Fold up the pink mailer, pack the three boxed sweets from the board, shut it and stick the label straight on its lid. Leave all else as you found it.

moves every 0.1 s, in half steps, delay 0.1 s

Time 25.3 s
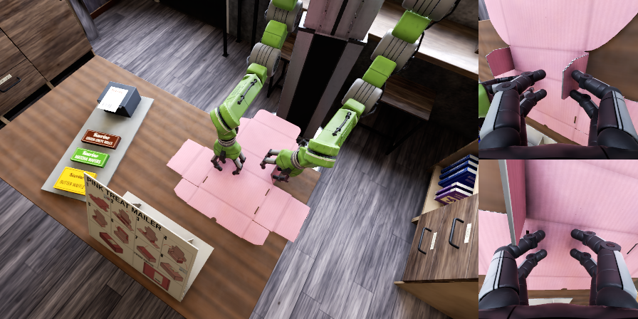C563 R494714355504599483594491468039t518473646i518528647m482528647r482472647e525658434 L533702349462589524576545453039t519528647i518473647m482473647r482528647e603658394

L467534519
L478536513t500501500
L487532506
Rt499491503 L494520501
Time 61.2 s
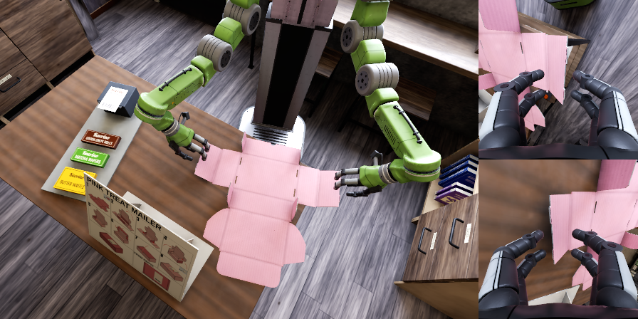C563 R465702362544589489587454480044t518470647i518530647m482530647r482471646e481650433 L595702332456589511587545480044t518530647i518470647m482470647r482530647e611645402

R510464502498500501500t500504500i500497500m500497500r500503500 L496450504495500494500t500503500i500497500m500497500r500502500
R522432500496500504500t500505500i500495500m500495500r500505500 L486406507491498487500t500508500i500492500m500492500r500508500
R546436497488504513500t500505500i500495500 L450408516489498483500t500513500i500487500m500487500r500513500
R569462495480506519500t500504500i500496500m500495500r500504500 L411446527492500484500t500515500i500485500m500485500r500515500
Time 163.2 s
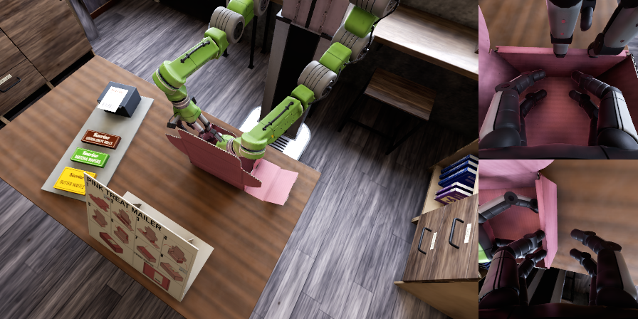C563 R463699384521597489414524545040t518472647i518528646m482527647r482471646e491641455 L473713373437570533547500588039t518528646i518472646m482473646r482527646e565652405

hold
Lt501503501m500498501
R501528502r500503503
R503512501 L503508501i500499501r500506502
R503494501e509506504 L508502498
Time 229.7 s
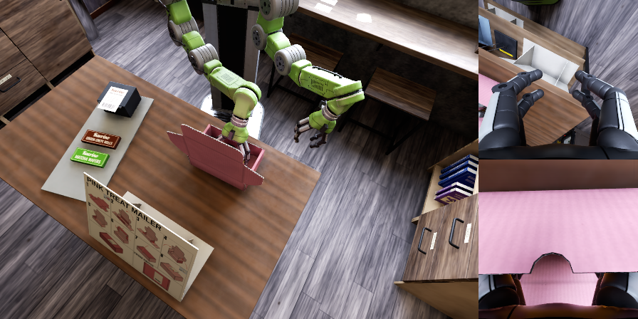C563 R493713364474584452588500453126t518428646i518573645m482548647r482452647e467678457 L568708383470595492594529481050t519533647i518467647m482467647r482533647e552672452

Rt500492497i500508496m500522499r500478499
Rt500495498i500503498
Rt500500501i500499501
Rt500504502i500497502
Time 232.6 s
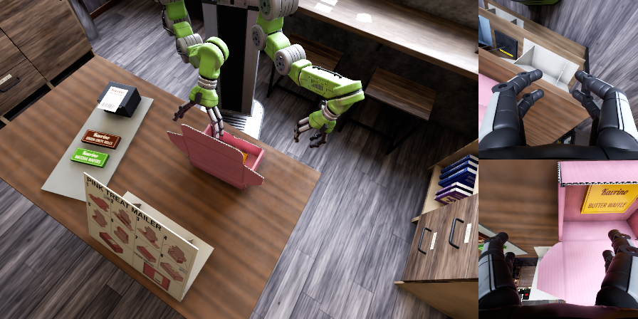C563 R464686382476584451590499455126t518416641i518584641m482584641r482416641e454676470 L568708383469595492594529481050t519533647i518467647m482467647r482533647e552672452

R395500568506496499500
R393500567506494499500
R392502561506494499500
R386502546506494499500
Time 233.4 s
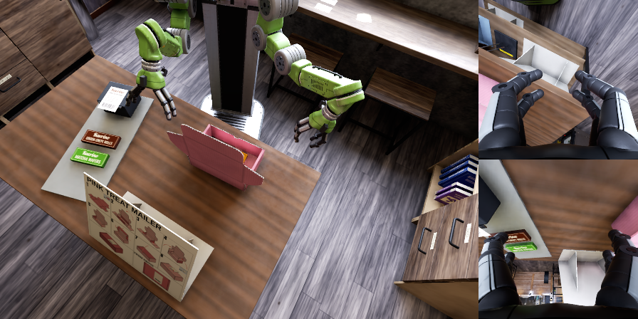C563 R419687398483587454593499464126t518416641i518584641m482584641r482416641e438681487 L568708383469595492594529481050t519533647i518467647m482467647r482533647e552672452

R395500438504492500500
R398498435503494501500
R399498432503494501500
R401500431502494499500
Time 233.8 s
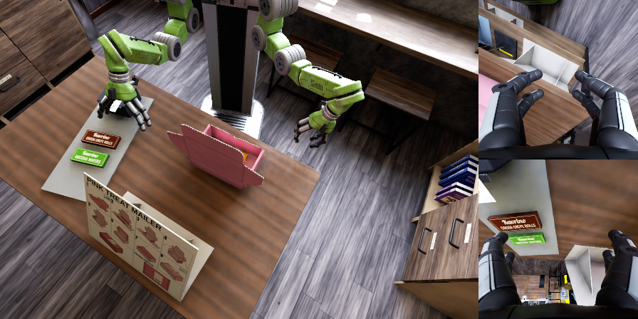C563 R397687385486589457595500470126t518416641i518584641m482584641r482416641e429677472 L568708383470595492594528481050t519533647i518467647m482467647r482533647e552672452

R401500431502494499500
R401500431500494500500
R401498431501494502500
R401498431501494502500
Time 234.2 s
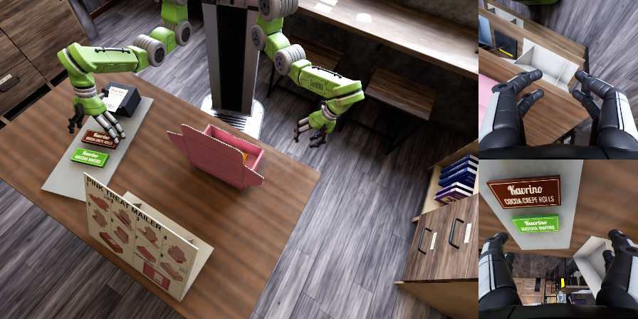C563 R377687370490591459597499475126t518416641i518584641m482584641r482416641e416669457 L568708383470595492594528481050t519533647i518467647m482467647r482533647e552672452

R407498435501494502500
R442498460500496500500
R479498486
R500498500
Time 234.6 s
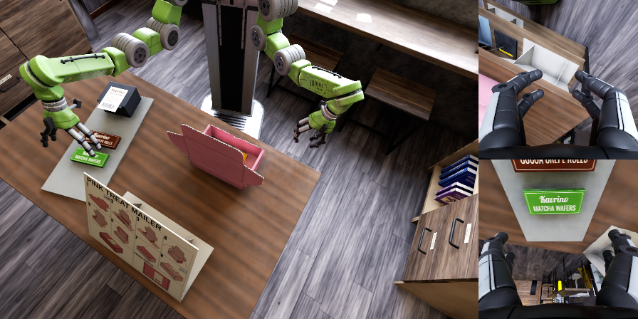C563 R361688359493592461598499479126t518416641i518584641m482584641r482416641e404659445 L568708383470595492594528481050t519533647i518467647m482467647r482533647e552672452

hold
hold
hold
R502502499
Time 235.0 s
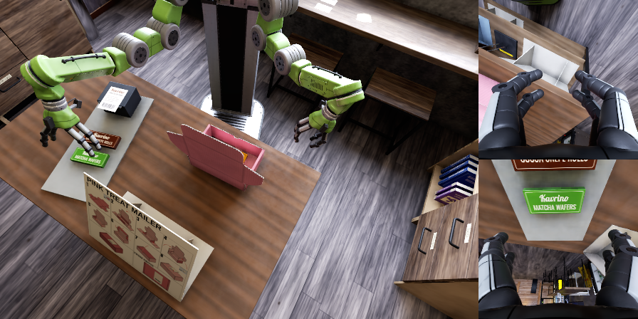C563 R362687359492592461598499479126t518416641i518584641m482584641r482416641e404659445 L568708383470595492594528481050t519533647i518467647m482467647r482533647e552672452

R502502499
hold
hold
R498524505
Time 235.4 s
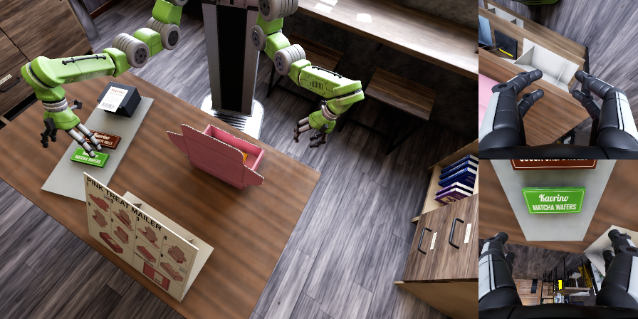C563 R362688359492592461598499479126t518416641i518584641m482584641r482416641e404659445 L568708383470595492594528481050t519533647i518467647m482467647r482533647e552672452

R494552510
R491568513498502501500
R492564511
R497554508
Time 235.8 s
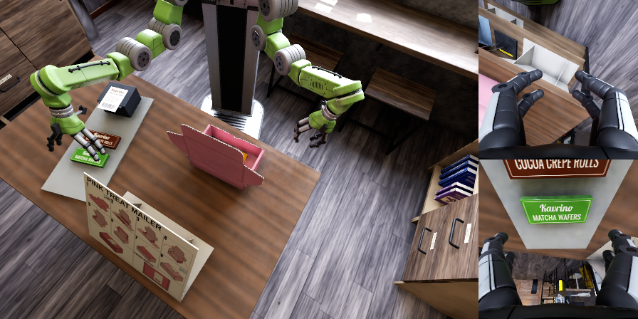C563 R360698360491591460598499478126t518416641i518584641m482584641r482416641e405665447 L568708383470595492594528481050t519533647i518467647m482467647r482533647e552672452

R500540504
R501534502
R501534502
R501536502
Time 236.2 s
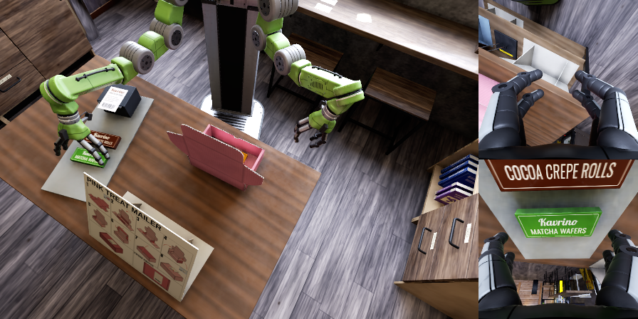C563 R360707361491591460598500478126t518416641i518584641m482584641r482416641e405671448 L568708383470595492594528481050t519533647i518467647m482467647r482533647e552672452

R501532502
R499518503
hold
hold
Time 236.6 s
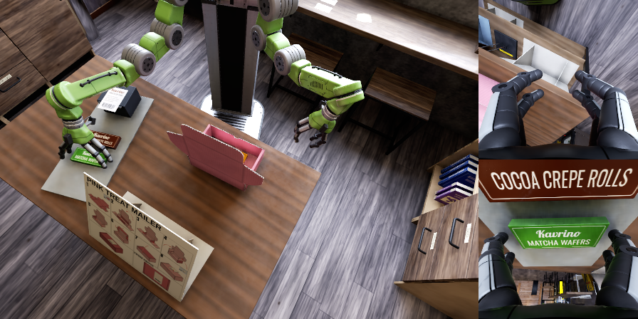C563 R360713361491591460598500478126t518416641i518584641m482584641r482416641e406674449 L568708383470595492594528481050t519533647i518467647m482467647r482533647e552672452

Rt500504502i500497502m500496502r500503502
Rt500509505i500491505m500490505r500509505
Rt500512505i500487505m500487505r500513505
Ri500488504m500489504r500512504
Rt500506502i500490502m500491502r500509502
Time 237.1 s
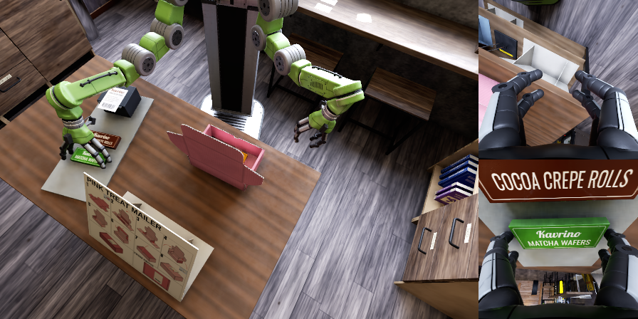C563 R360713361491591460597500478126t518425645i518576645m482575645r482424645e406674449 L568708383470595492594528481050t519533647i518467647m482467647r482533647e552672452

Rt500502501i500499501m500494501r500506501
Rt500492497m500495500r500505500
Rm500496500r500504500
Rm500496499r500504499
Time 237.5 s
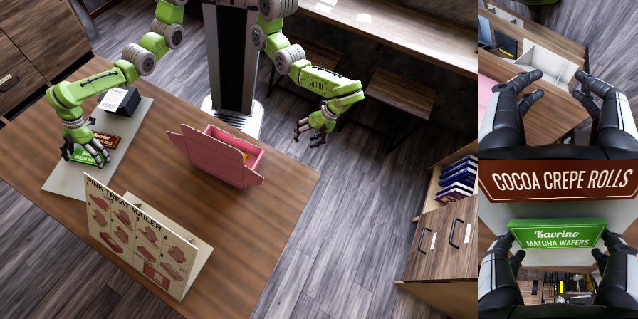C563 R360713361491591460597500478126t518426646i518572646m482566647r482434647e406674449 L568708383470595492594528481050t519533647i518467647m482467647r482533647e552672452

Rt500505502i500497501m500499500r500501500
Rt500515505i500490503m500493502r500507502
Rt500518506i500482504m500486503r500514503
Rt500517504i500478504m500482502r500519502
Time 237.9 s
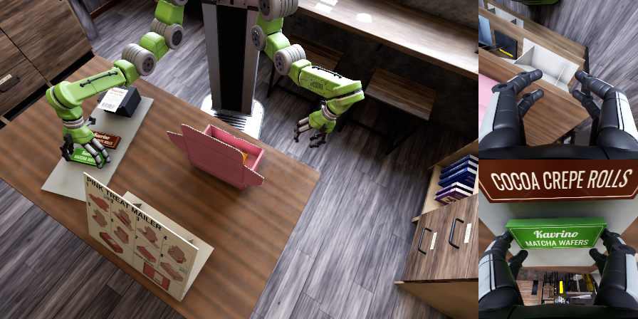C563 R360713361491591460598500478126t518426646i518571647m482561647r482438647e406674449 L568708383470595492594528481050t519533647i518467647m482467647r482533647e552672452

Ri500477504m500486501
Rm500492500r500508500
Ri500478504
hold
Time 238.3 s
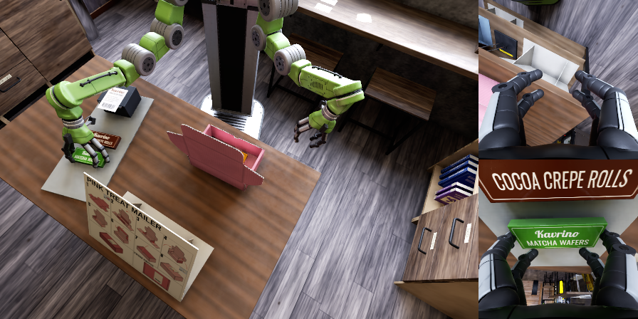C563 R360713361491591460597500478125t518429646i518570647m482544649r482456649e406674449 L568708383470595492594528481050t519533647i518467647m482467647r482533647e552672452

Rt500512503i500482504m500502500r500498500
R500500500500500500500t500510503i500486503m500507500r500493500
Rt500507502i500489502m500510499r500490499
R501500502t500506502i500491502m500511499r500490499
R501492502t500507502i500490503m500504499r500495499
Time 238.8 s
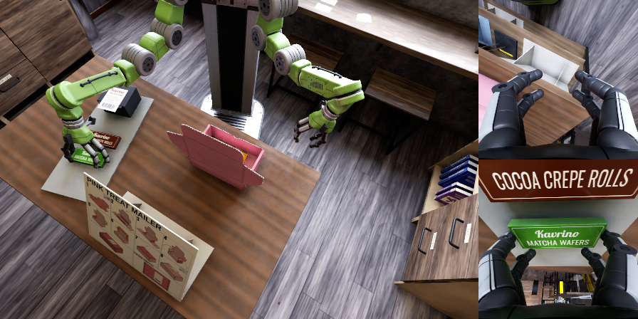C563 R360713361491591460597500478126t518428646i518570646m482550649r482450649e406674449 L568708383470595492594528481050t519533647i518467647m482467647r482533647e552672452

R501448502t500510503i500484504m500498500r500502500
R504400504t500514504i500478505m500490501r500510501
R522378518500502500500t500515504i500476505m500490501r500510501
R548392534r500508500
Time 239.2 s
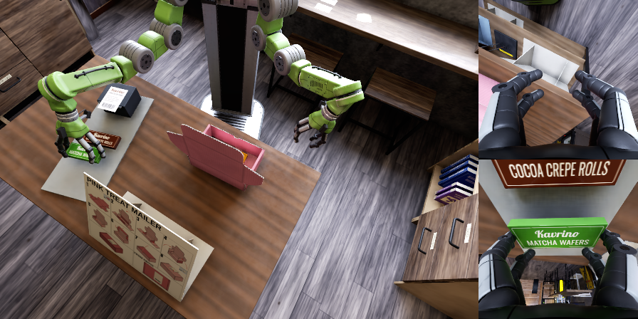C563 R361700361491591460597500477125t518428646i518570647m482547649r482452649e406669448 L568708383470595492594528481050t519533647i518467647m482467647r482533647e552672452

R577428551502504499500t500515503i500478504
R597460563502506499500t500514503i500480504m500500499r500499500
R605484571502508499500t500510502i500484503m500506499r500494500
R608494573502508499500t500507502i500488503m500510499r500490500
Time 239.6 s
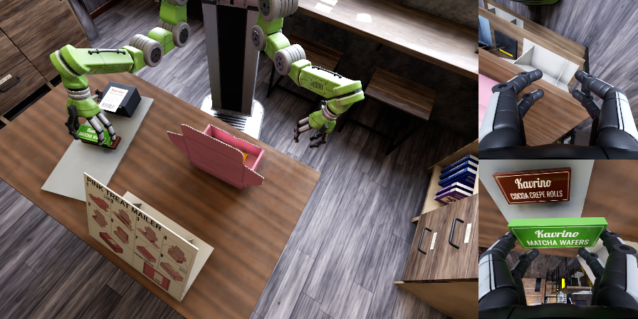C563 R377687372489591460596500474125t518429646i518570647m482543649r482457649e414668455 L568708383470595492594528481050t519533647i518467647m482467647r482533647e552672452

R610498572501506497500t500506502i500490502m500511499r500490499
R610498572501506497500t500505502i500492502m500509499r500491499
R608500573504506498500t500506502i500491503m500505500r500495500
R607500571504508498500t500510503i500485504m500497501r500503501
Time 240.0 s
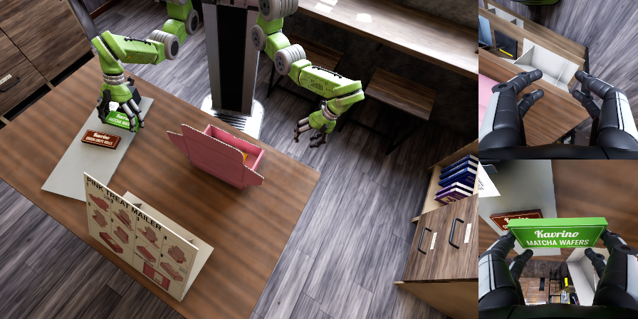C563 R399687387486591460595500468126t518427646i518570646m482555648r482445648e427673470 L568708383470595492594529481050t519533647i518467647m482467647r482533647e552672452

R612500563504508498500t500514504i500478505m500488501r500512501
R617500551503506496500t500515504i500476505m500487501r500513501
R622500524501506497500r500509500
R623500495502508499500i500478504
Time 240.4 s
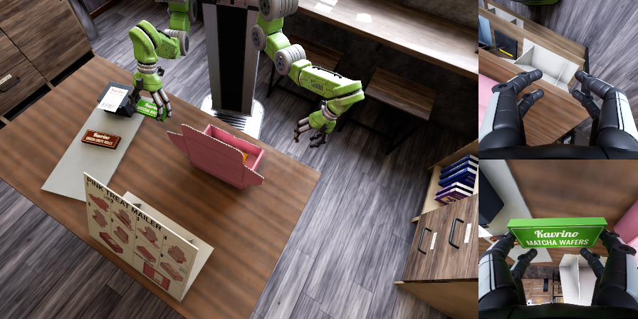C563 R423687399485591461593500463125t518428646i518569647m482545649r482455649e437679482 L568708383470595492594529481050t519533647i518467647m482467647r482533647e552672452

R618500463504508498500
R612498442501506497500t500512503i500483504m500504500r500496500
R605498429499506498500t500509502i500487503m500508499r500491499
R604498426499506498500t500507502i500490502m500511499r500489499
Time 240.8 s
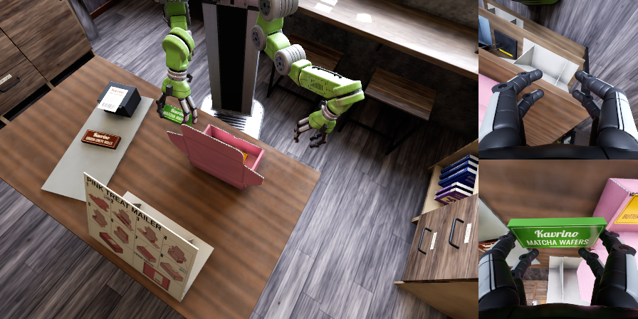C563 R447687391482591463591501458125t518428646i518569647m482545649r482456649e444676476 L568708383470595492594528481050t519533647i518467647m482467647r482533647e552672452

R603496424499506498500t500506502i500491502m500510499r500490499
R603496424496506497500t500505502i500493502m500508499r500492499
R602496422t500508502i500487503m500499500r500499500
R602498422t500513503i500481504m500491501r500509501
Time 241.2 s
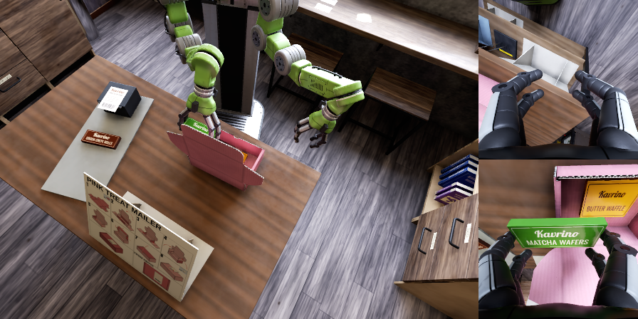C563 R469687375480592465588501453126t518427646i518570646m482556648r482444648e454669461 L568708383470595492594528481050t519533647i518467647m482467647r482533647e552672452

R602496422t500515504i500476505m500487501r500513501
R594496428r500511501
R559496457i500477504m500494500r500506500
R521496485i500478504m500498500r500502500
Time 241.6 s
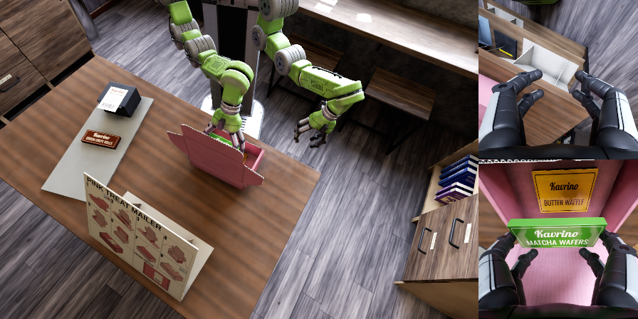C563 R489687359480592465588501453125t518428646i518569647m482544649r482456649e467660446 L568708383470595492594528481050t519533647i518467647m482467647r482533647e552672452

Rt500512503i500482504m500503500r500497500e506520490
Rt500509503i500487503m500508500r500492500e504520489
Rt500507502i500490502m500511499r500489499e505514493
R499500503500500500500t500506502i500492502m500510499r500490499e504510494 Le501498497
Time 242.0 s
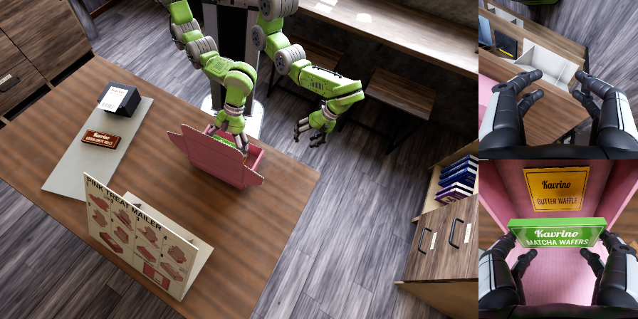C563 R490687359481591463589500454126t518427646i518569647m482548649r482452649e469660444 L568707383470595492594528481050t519533647i518467647m482467647r482533647e552672452

hold
R499502503t500507502i500487503m500501500r500499500
R503518510t500512503i500481504m500492500r500508500
R504542518t500515504i500476505m500487501r500513501
